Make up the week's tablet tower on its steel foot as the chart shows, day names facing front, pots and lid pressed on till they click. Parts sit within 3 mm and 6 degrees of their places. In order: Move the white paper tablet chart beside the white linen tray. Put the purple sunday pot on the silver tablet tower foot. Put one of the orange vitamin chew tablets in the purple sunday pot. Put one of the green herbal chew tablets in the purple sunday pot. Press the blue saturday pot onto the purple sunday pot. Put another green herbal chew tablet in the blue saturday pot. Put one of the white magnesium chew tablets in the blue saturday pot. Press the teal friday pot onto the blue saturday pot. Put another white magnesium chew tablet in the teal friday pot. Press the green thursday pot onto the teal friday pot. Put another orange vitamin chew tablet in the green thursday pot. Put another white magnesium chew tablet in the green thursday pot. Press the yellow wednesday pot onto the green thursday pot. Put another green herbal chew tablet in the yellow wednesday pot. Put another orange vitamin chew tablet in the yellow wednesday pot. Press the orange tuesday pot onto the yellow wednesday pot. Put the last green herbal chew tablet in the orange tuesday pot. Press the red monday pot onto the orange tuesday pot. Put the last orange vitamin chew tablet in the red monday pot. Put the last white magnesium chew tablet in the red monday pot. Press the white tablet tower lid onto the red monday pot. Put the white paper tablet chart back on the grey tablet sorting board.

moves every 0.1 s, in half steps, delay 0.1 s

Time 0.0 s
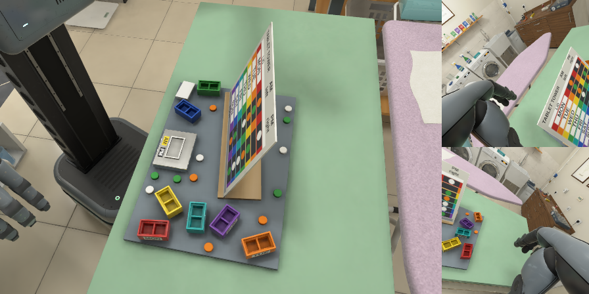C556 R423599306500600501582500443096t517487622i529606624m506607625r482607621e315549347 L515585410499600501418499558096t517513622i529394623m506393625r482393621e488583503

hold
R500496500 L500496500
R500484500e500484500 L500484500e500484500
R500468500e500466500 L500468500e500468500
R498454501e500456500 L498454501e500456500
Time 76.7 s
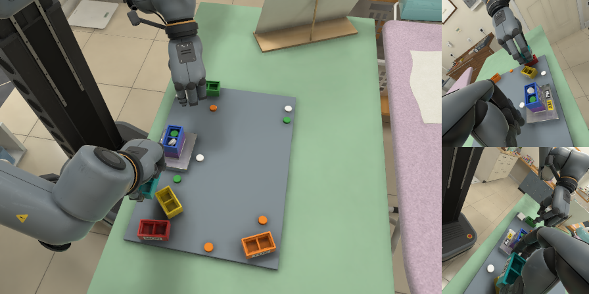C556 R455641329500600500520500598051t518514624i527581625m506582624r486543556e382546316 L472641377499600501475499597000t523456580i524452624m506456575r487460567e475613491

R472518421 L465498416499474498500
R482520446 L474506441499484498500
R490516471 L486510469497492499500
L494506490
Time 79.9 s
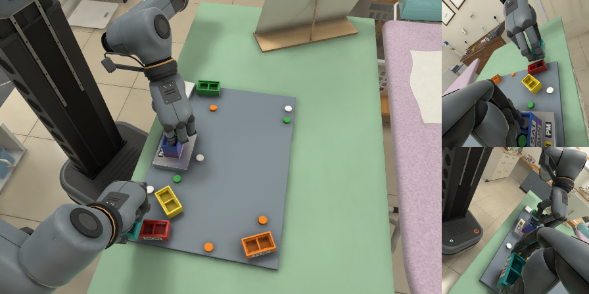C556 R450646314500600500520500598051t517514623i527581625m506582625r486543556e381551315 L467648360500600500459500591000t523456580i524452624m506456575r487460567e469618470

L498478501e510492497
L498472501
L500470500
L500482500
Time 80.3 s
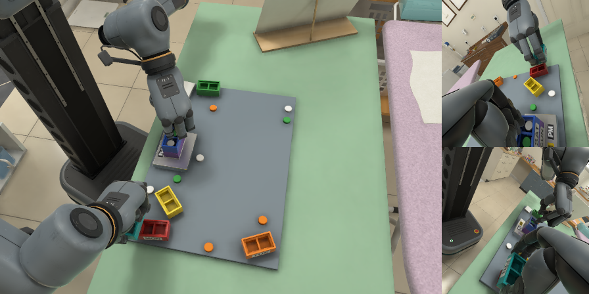C556 R450646314500600500520500598051t517514623i527581625m506582625r486543556e381552315 L466643360500600500459500591000t523456580i524452624m506456575r487460567e470617469

hold
L500498500
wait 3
Lt500500502i500498501m500500501
Lt499502516i501483504m500499511
Lt497519537i503468505m500485534
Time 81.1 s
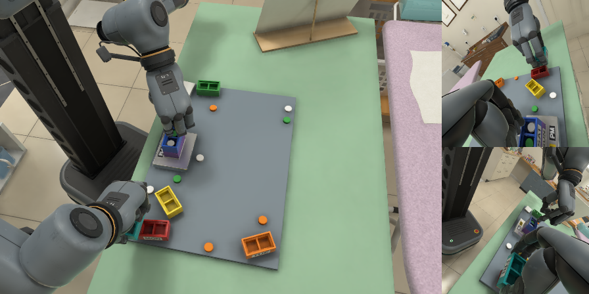C556 R450646314500600500520500598051t517514623i527581625m506582625r486543556e381552315 L466642360500600500459500591000t523456581i524452624m506456575r487460567e471616468

Lt494547539i505452500m500463545
Lt495550524m500443535
Lt497537505i503474495m500457515
Lt499517497m500473501
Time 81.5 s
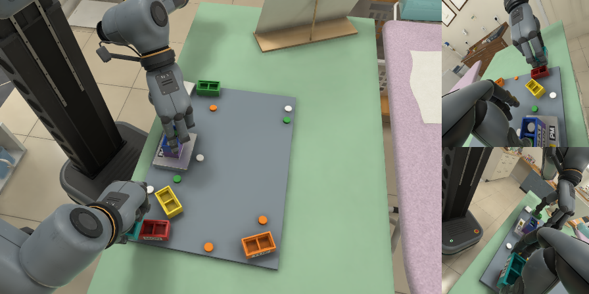C556 R450646314500600500520500598051t517514623i527581625m506582625r486543556e381552315 L466642360500600500459500591066t518496624i528406627m506421623r487460567e471616468

Lm500488499
Lt500503499m500494499
hold
hold
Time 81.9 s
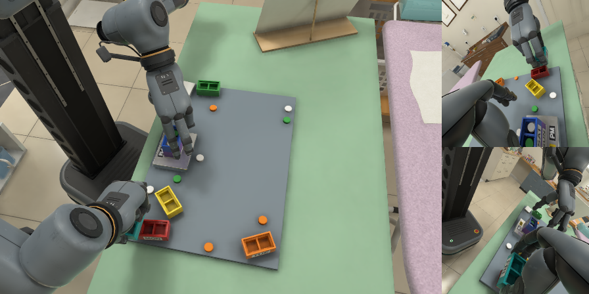C556 R450646314500600500520500598051t517514623i527581625m506582625r486543556e381552315 L466642360500600500459500591096t517513622i529396624m506393624r487460567e471616468

hold
R506496518 L506492518500504500500t500489502i500504501m500505500
R513492539t505539489 L512484537500510500500t500483502i499510501m500510500
R524484565 L524490565500518500500t500484501i499510500m500512500
R531482584 L534502589500526500500t500488500i499508499m500512500
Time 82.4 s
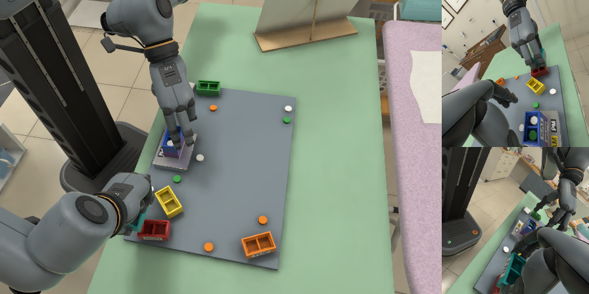C556 R452645319500600500520500598051t517514623i527581625m506582625r486543556e381551316 L468640365500600500464500593081t517500624i528404626m506401624r487460567e472616472

R534480594 L537512599500530500500t500489500i499508499m500512500
R534480596 L537518599501532502500t500491500i499511500m500512500
R534480594 L537522599501532502500t500496500i500501500m500503500
R533482592 L536526597500532500500t500488499i500502500m500502500r500500499e504448609
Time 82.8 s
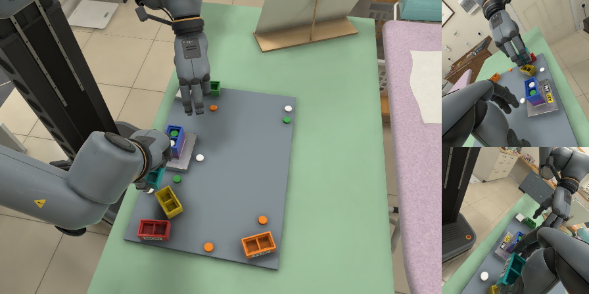C556 R459641339500600499520501598051t517514624i527581625m506582625r486543556e384547317 L476642386500600500486500599055t517487624i527416625m506416624r487460567e475612495

R533484592 L534530594500532500500t500499500i500502500m500502500r500501500
R530486587 L533532587501530502500i500504500m500505500r500501500
R523494567 L524532565501520502500i500505500r500500501
R516500544502500499500 L516526539502510499500t500491499i500504500m500504500r500499499
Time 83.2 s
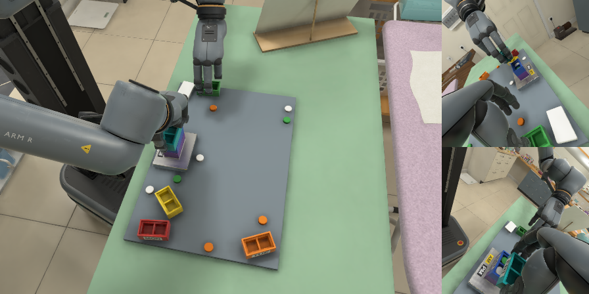C556 R466638358500600499520501598051t517514624i527581625m506582625r486543556e391545319 L483649405500600499508501600050t517485624i527418625m506419624r487460567e475601516

R507502519 L507516517502504499500t501478496i499509499m500508498r500500497
R499500503 Lt500503500i500501500m500501500r500500501
Li500498500m500498501r500500501
Lm500496501
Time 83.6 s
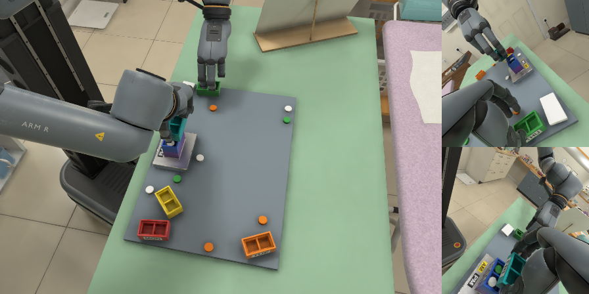C556 R467638362500600500520500598051t517514624i527581625m506582625r486543556e393545320 L485652409500600500511500599037t517477623i526423625m506423624r487460566e474598521

hold
R498502501
R489506502
R483512503500498500500
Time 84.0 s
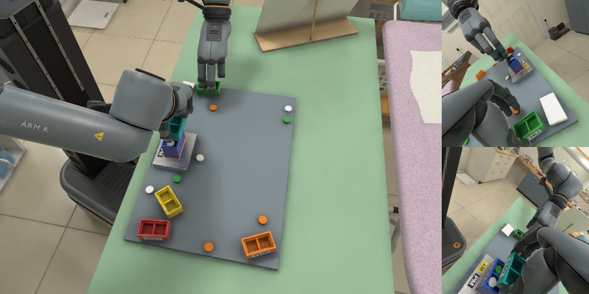C556 R467638362500600500520500598051t517514624i527581625m506582625r486543556e393545320 L485652409500600500511500599049t517486623i527421625m506420624r487460566e474598520

R486518504
R490520503
R497518502
R500516500
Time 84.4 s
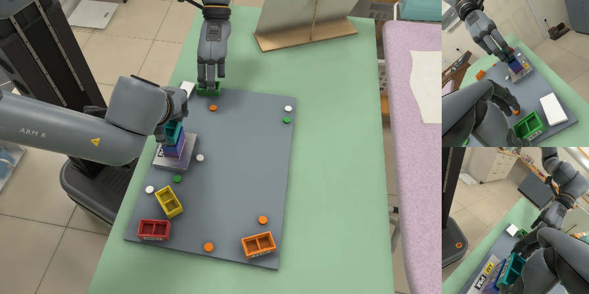C556 R464642363500600500519500598051t517514624i527581625m506582625r486543556e392547319 L485652409500600500511500599049t517486623i527421625m506420624r487460566e474598520

R500514500
R500516500
R500518500
R500524500
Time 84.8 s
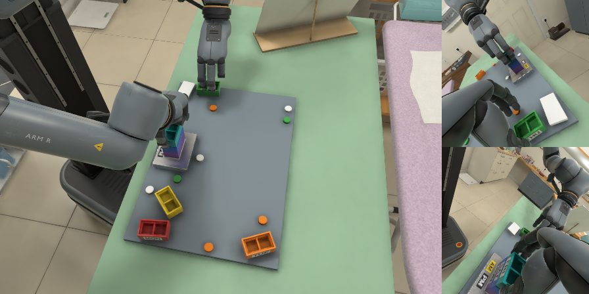C556 R464645363500600500519500598051t518514624i527581625m506582624r486543556e393548319 L485652409500600500511500599049t517486623i527421625m506420624r487460566e474598520

R499528498
R499530498t503540488
R499530498
hold
hold
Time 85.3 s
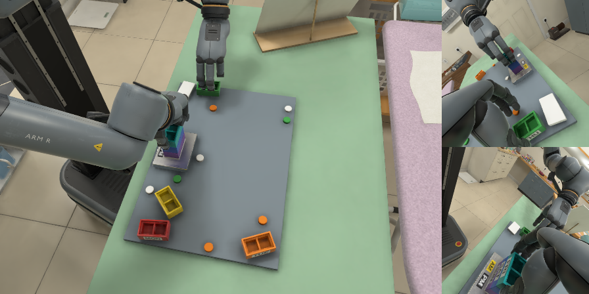C556 R464646363501600500519500598051t517513623i527580624m506581624r486543556e394549319 L484652409500600500511500599049t517486623i527421625m506420624r487460566e474598520

R499516498
R500504500500500500500
R502500499
R500496500e504492502
R501496502
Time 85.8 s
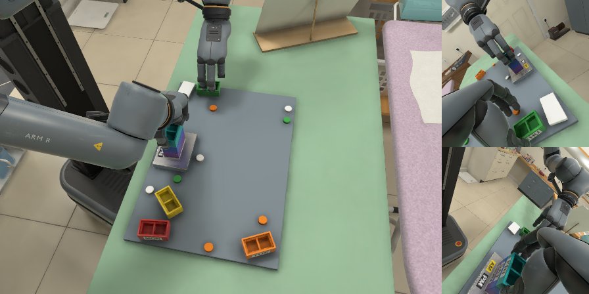C556 R464645363501600500519500598051t517513623i527580624m506581624r486543556e393549319 L485652409500600500511500599049t517486623i527421625m506420624r487460566e474598520

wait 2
R501498502t502531494i499485498m500486497
R501500502t501511499i500495500m500495499
Rt500499500i500501500m500501500
Rt500499500i500501500
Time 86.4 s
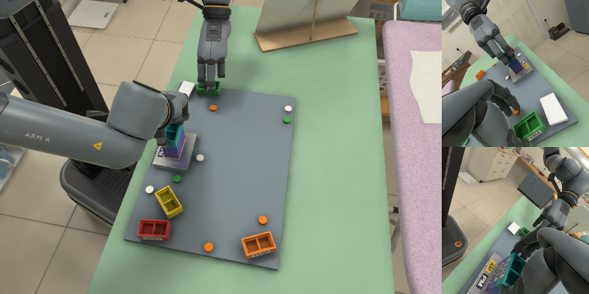C556 R464645363501600500519500598053t517511623i527581625m506581624r486543556e393548319 L485652409500600500511500599049t517486623i527421625m506420624r487460566e474598520

R500500500t500499500i500502500m500502500
Rt500499500i500502500m500502500
R500492500501500497500t500495500i501505500m500505500r500499502
R500484500500500496500t499489499i501510500m500510500r500499505
R502474499499500494500t500492500r500499505
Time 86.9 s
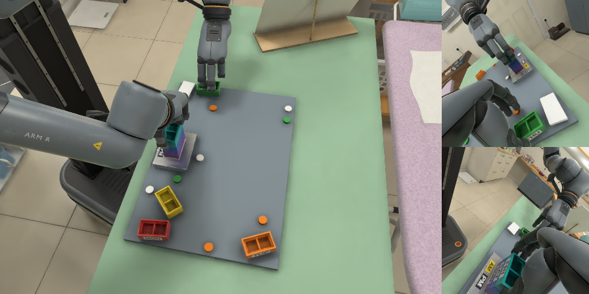C556 R464644363502600500519500598060t517508623i527584625m506585624r486543557e393548319 L485652409500600500511500599049t517486623i527421625m506420624r487460566e474598520

R510468497499502494500t500497500i500504500m500504500r500499505
R525464492499502494500r500499505
R543468486499504494500m500499500r500499504
R558492484500506496500t500501500r500499503
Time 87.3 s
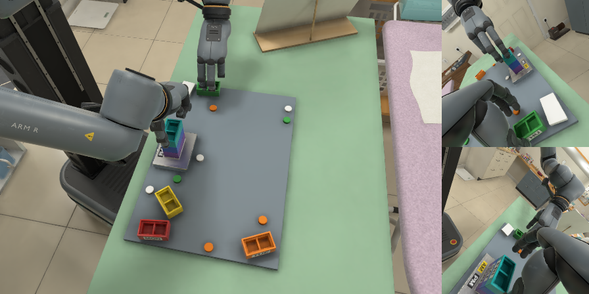C556 R467638362506600499520500598075t517501623i528592625m506592624r487541563e391545319 L485652409500600500511500599049t517486623i527421625m506420624r487460566e474598520

R562522482500508496500
R552554486499508498500
R537572488499508498500
R519564493499506498500 L498500501
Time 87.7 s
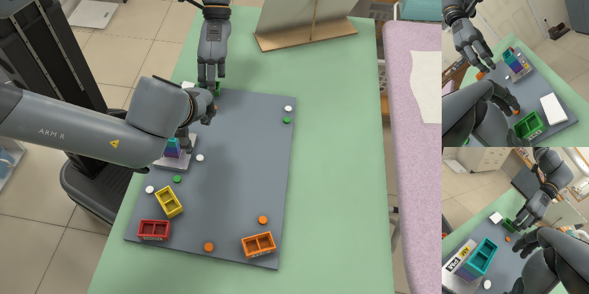C556 R479642359509600498525500597073t517502623i528592625m506592624r487540566e398550321 L485652409500600500511500599049t517486623i527421625m506420624r487460566e474598520

R508544498
R500522500
hold
hold
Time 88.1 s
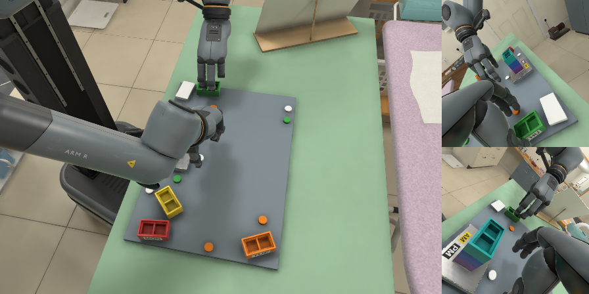C556 R482652358509600498528500596073t517502623i528592625m506592624r487540566e402557322 L485652409500600500511500599049t517486623i527421625m506420624r487460566e474598521

hold
hold
Rt500499500i500502500m500495499
Rt500494501i501506501m500475491
Rt500489500i501510500m500460474
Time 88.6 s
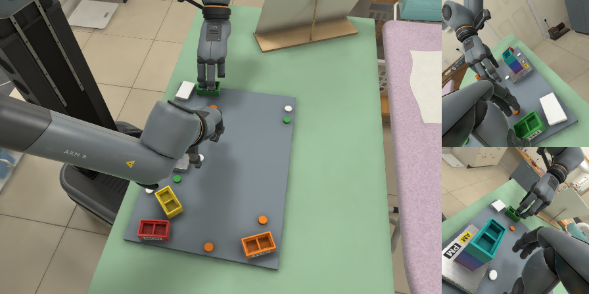C556 R482652358509600497528500596073t517501623i528593625m506588624r487540566e402557322 L485652409500600500511500599049t517486623i527421625m506420624r487460566e474598521

Rt500488499i501510499m500463459
Rt500492498m500479466
hold
Rm500498493
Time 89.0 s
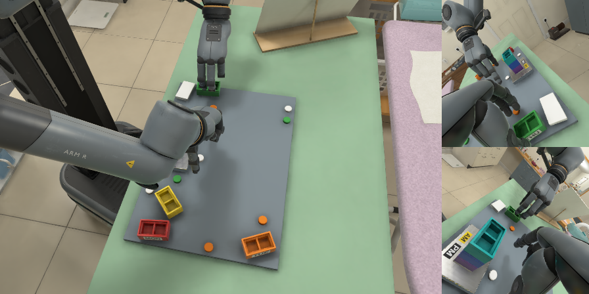C556 R482652358509600497528500596070t517488622i529605624m506545582r487540566e402557322 L485652409500600500511500599049t517486623i527421625m506420624r487460566e474598521

Rm500499495
Rt500503501i500498501m500500496
Rt500508502i499492501
R497502499t500511502i499489501
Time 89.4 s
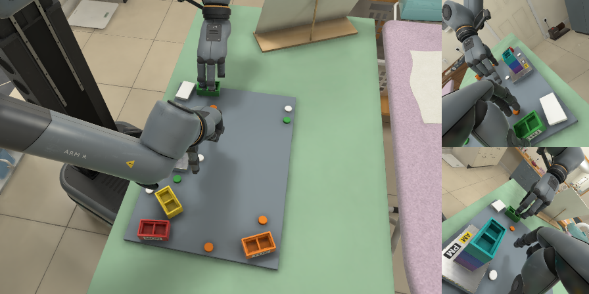C556 R482652358509600497528500596068t517489622i529604624m506544576r487540566e402557322 L485652409500600500511500599049t517486623i527421625m506420624r487460566e474598521

R496504500t500511501i499488500
R496504500t500510497i499489493
R496502500t500510492i499488488
R497502499t500511487i499489486
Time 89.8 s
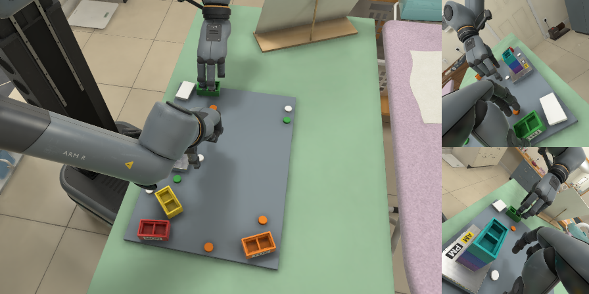C556 R481652358509600497528500596045t517504623i527586621m506544575r487540566e401557322 L485652409500600500511500599049t517486623i527421625m506420624r487460566e474598521

R497502499t500511487i499490491
R497502499t500510491i499490495
R496502500t500510496i499491499
R496502500
